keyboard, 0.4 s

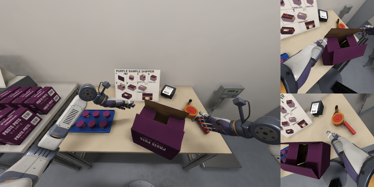R 285 445 232, -82 57 5, 43 56 71, 30, tips 57 103 74, 27 143 97, 4 154 102, -17 142 101, -40 123 85. L -75 433 286, 54 62 -57, -43 -39 -82, 30, tips 55 -104 75, 27 -143 97, 4 -154 102, -18 -145 98, -40 -124 84. Base. Head 0 43. Camera 688, 0 68 73, 100 0 0

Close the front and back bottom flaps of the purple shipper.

R> a28 f13 w9 k24 e21 j9 x1 thumb -2 0 0 L> d39 f16 w21 k23 q21 j12
